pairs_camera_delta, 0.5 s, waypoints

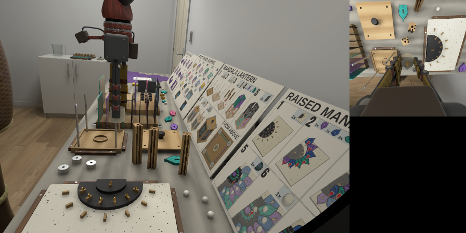R -149 -24 583, -10 94 34, 14 35 -93, 36. Base. Camera 359, 9 -94 -34

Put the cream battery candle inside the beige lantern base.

position x=-34 y=-76 z=+31 rotation rx=+0.1 ry=-0.1 rz=+0.2 grip=-5
